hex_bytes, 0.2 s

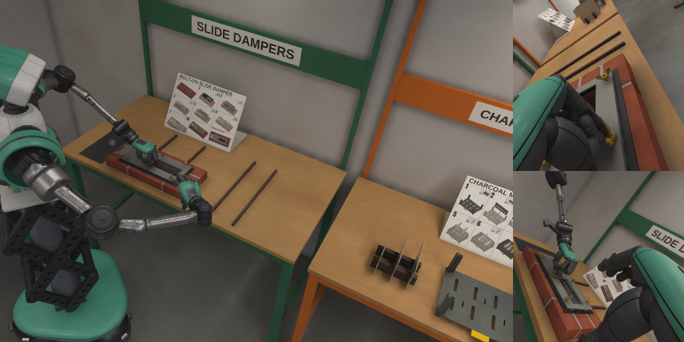R -203 1160 1169, -31 76 57, -35 -65 68, 96, tips 15 -8 124, 21 102 125, 4 103 125, -13 103 121, -27 98 105. L -391 1326 1513, 28 94 -20, -89 33 33, 0, tips 21 -44 80, 17 -46 124, 6 -44 74, -10 -40 66, -22 -39 60. Base. Camera 1397, 5 66 75, 100 -8 0

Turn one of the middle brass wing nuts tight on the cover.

80080080080080080000080080080080080080080080080080080080080080080082C804811800800800FFF800800800800800800800800800800800800800800800800800800
